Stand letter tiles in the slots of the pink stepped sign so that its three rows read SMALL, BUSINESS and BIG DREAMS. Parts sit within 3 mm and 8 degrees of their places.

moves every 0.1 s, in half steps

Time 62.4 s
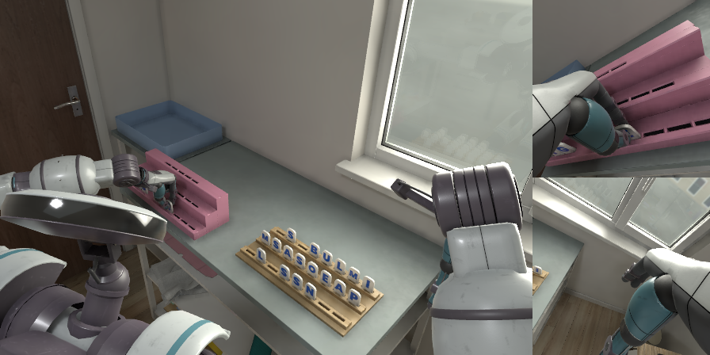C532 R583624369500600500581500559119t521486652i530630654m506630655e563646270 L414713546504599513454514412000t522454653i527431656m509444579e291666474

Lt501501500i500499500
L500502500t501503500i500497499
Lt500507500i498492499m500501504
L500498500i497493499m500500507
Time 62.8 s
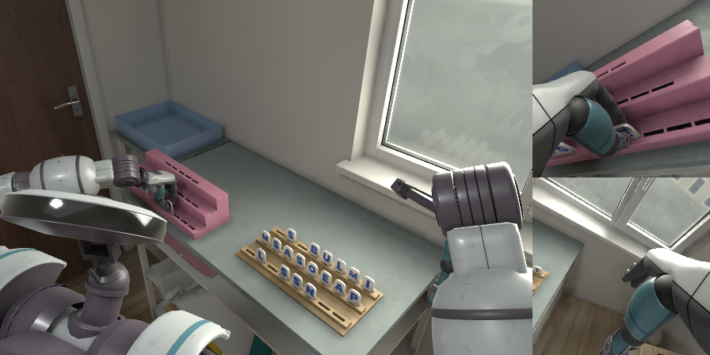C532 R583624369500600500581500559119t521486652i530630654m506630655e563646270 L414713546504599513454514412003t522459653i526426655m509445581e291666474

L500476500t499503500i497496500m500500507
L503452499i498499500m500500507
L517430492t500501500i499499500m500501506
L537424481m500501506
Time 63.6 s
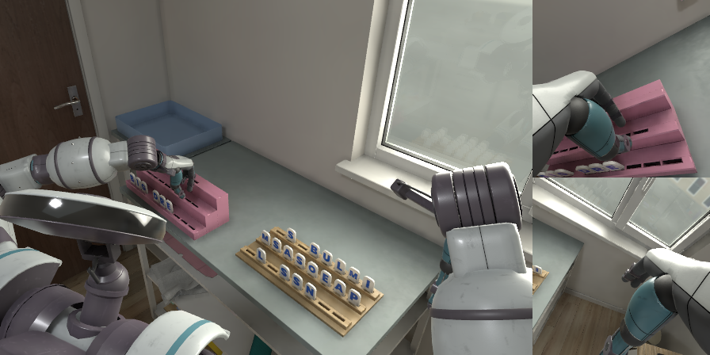C532 R583624369500600500581500559119t521486652i530630654m506630655e563646269 L436691534505599512452513413007t522461653i524423655m509446593e305659485

L624462436499504502500e609474565
L625478434499504502500e615478561
L625500433497504501500e618486556
L625514434498504499500e621494548
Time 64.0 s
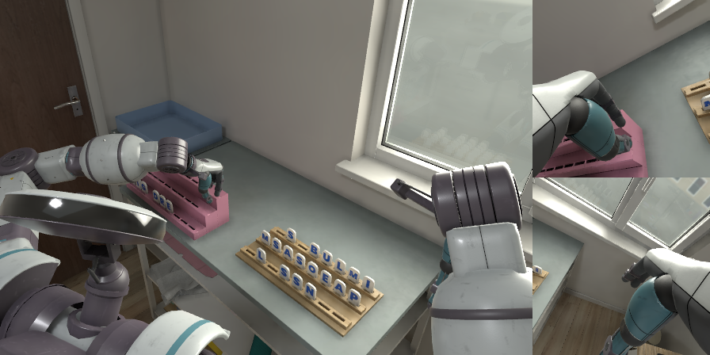C532 R583624369500600500581500559119t521486652i530630654m506630655e563646270 L462688520504599511450511414007t522461653i524423655m509446593e329655498

L625526434498504499500e626498542
L625532434498504499500e626502536
L622536435497504501500e631508529
L622538435497504501500e635512522
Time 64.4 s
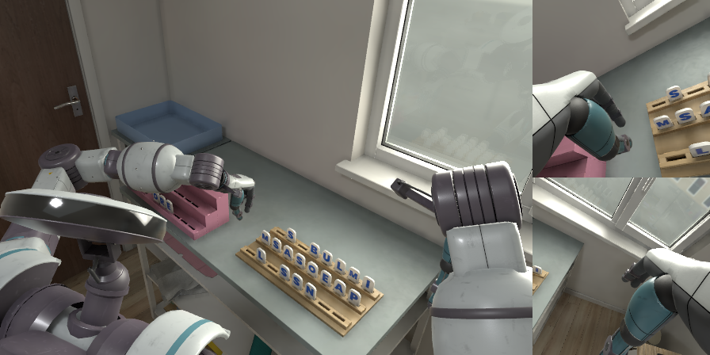C532 R583623369500600500581500559119t521486652i530630654m506630655e563646270 L487694507504600509448510415007t522461653i524422655m509446593e355655505

L622542435498504499500e636518514
L622542435498504499500e633516506
L611540440e623516499
L597534448500502500500e605514494
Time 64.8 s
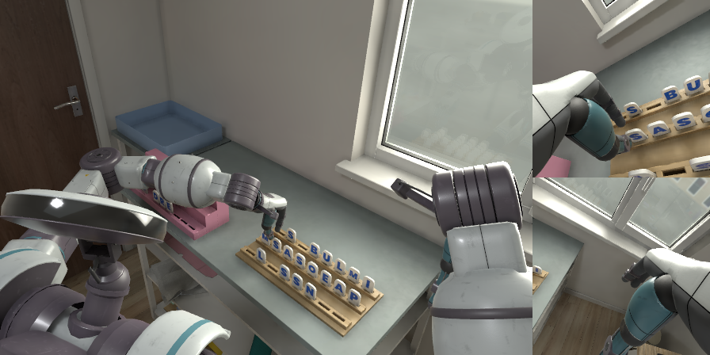C532 R583624369500600500581500559119t521486652i530630654m506630655e563646270 L511703494504600508446508416007t522461653i524422655m509446593e382658507

L571526461501502498500e578514492
L548516475e551512494
L523510488e523506497
hold
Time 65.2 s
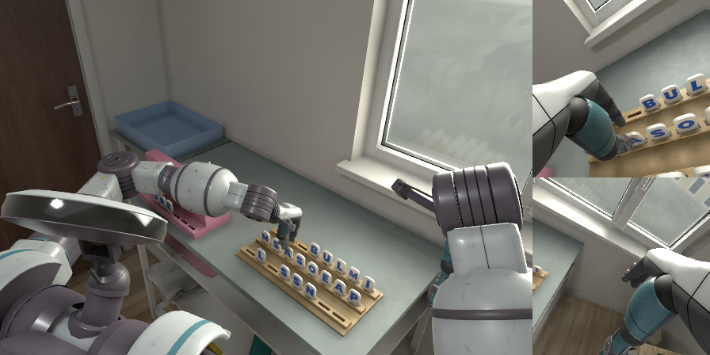C532 R583624369500600500581500559119t521486652i530630654m506630655e563647270 L520706489504600508445509417007t522461653i524422655m509446593e395660505

hold
hold
hold
hold
L500520500
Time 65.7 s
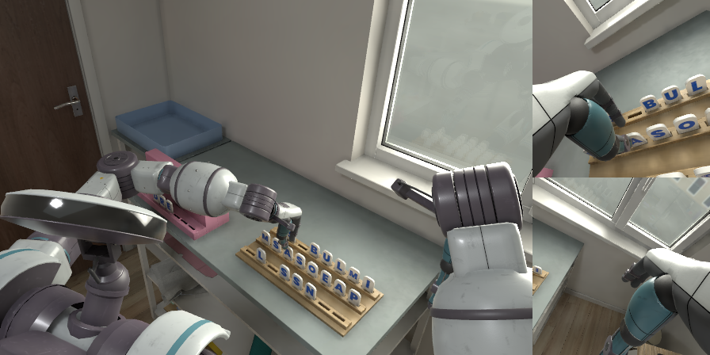C532 R583624369500600500581500559119t521486652i530630654m506630655e563646270 L520706489505600508445509417007t522461653i524422655m509446593e395660505

L500540500t500498500i500502500
L500548500t499495500i500505500
L502538501
L501522498t500495500i501505500
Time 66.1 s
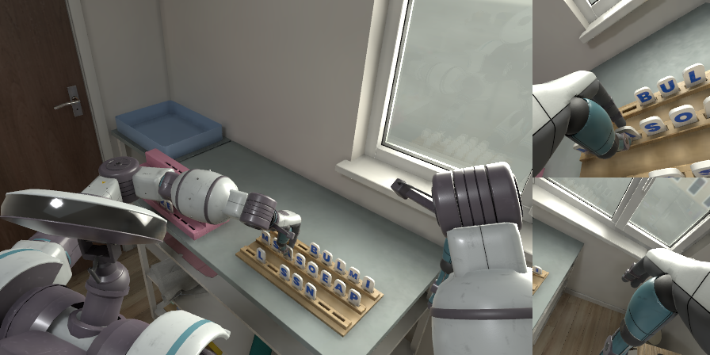C532 R583624370500600500581500559119t521486652i530630654m506630655e563646270 L520714490504600508445509417001t521458653i524426655m509446593e395665505

Lt500495500i500505500
Lt500495500i500505500
Lt500495500i501506500
Lt501497499i501504499
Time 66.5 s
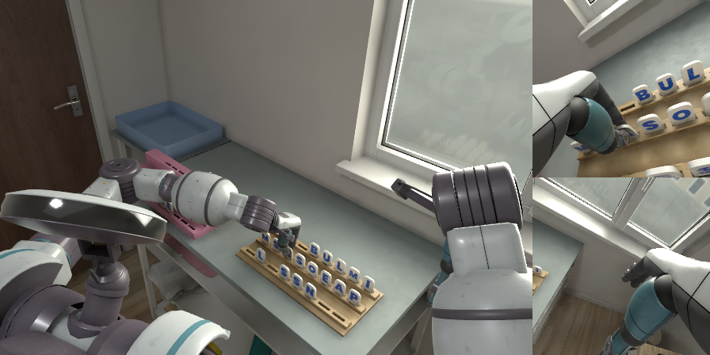C532 R583624369500600500581500559119t521486652i530630654m506630655e563646270 L520715489505600508445509417000t521453654i524430656m509446593e395665505

L499498502t501491497i502510496m500500497
L499484502t502485494i503516493m500501496e497484501
L500462500t502483493i503517493e497472501
L500430500t502483494i503518494m500500496e500460500
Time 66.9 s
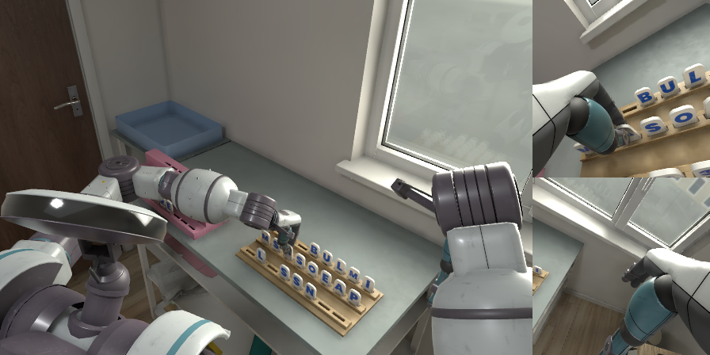C532 R583624370500600500581500559119t521486652i530630654m506630655e563646270 L520711490505600508445509417000t522452653i525432655m509446589e394663505

L495410502m500500496e494450499
L476410511i502517493m500500496
L452424525m500500496
L416450542e409478508
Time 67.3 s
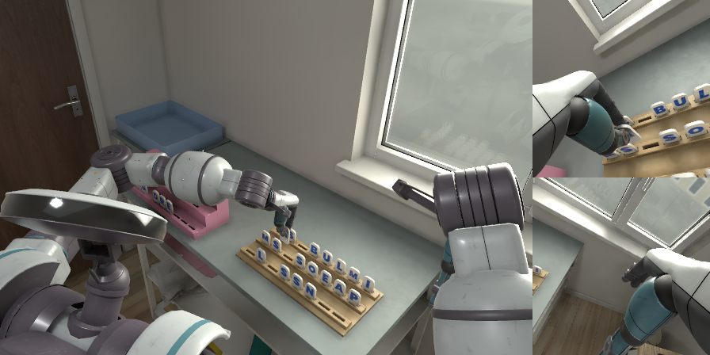C532 R583624369500600500581500559119t521486652i530630654m506630655e563646269 L515694492505600508445509417000t521452653i525432655m509446584e390654506

L388468556m500500496e377490507
L372480562e355500502
L372482564m500499497e355504493
L372484562e359506484
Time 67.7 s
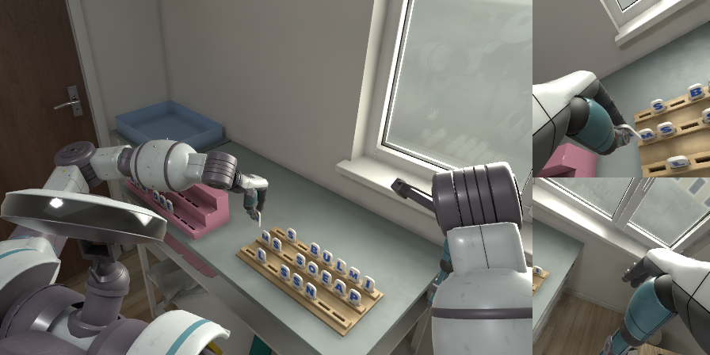C532 R583623370500600500581500559119t521486652i530630654m506630655e563646270 L491689504505600508445510417000t521452653i525432655m509446580e362653506

L372490562e360510476
L372492562e359508467
L372494564e361510459
L372498564500500500500e368514451
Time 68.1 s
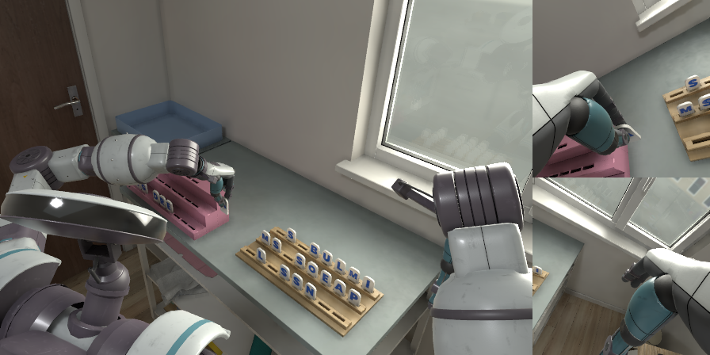C532 R583624369500600500581500559119t521486652i530630654m506630655e563646269 L465687517505600508445510417000t521452653i525432655m509445580e334655500

L372508564e374518445
L374518563e380516439
L377526562
L386530557
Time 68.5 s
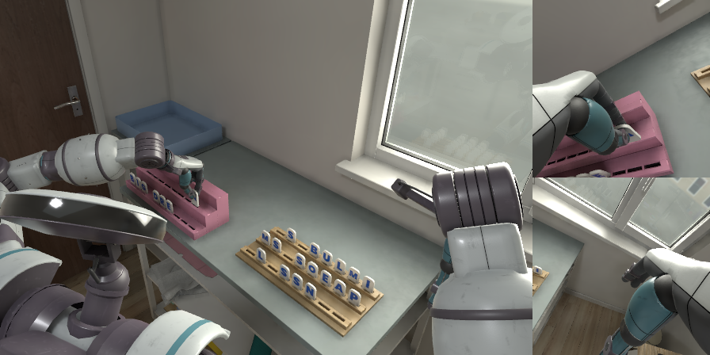C532 R583624369500600500581500559119t521486652i530630654m506630655e563646270 L439690529505600508445509417000t521452653i525432655m509445580e309659488

L400530550
L425524537
L450518524
L478508510
